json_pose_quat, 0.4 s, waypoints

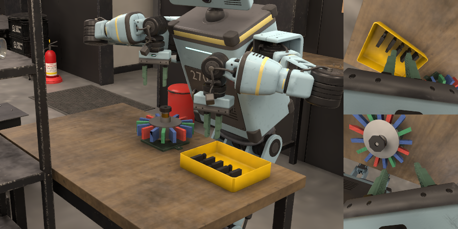R 281 -110 211, 0 0 -100, 63 -78 0, 62. L 383 300 158, 0 0 -100, 40 -91 0, 21. Base. Camera 1363 1268 682, -61 -72 -32, -77 64 2
{"right": {"position": [0.281, -0.110, 0.211], "rotation": [0.001, -0.943, -0.333, -0.002], "gripper": 0.062}, "left": {"position": [0.383, 0.300, 0.158], "rotation": [0.001, -0.978, -0.207, -0.002], "gripper": 0.021}, "base": [0.000, 0.000, 0.000]}

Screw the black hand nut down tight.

{"right": {"position": [0.276, -0.149, 0.205], "rotation": [-0.003, -0.910, -0.415, 0.002]}, "left": {"position": [0.383, 0.301, 0.158]}}
